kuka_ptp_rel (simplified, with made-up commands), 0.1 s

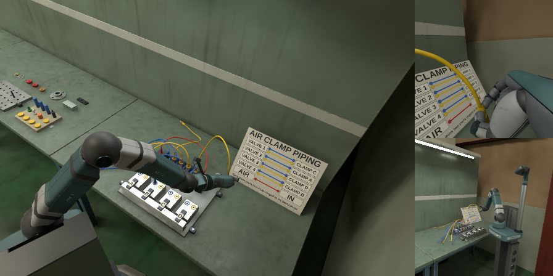R joints 105 34 108 -28 53, -78 -665 263, 31 -68 -66, -80 -56 20, 2, tips 19 33 108, 19 56 108, 7 45 63. Torso joints 700. Base. Camera -521 -116 1156, 54 -48 -70, -60 -80 9

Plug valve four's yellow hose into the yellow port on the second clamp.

PTP_REL {A1 -0.97, A2 -1.81, A3 2.91, A4 -1.62, A5 3.91}
GRIP(0.0)
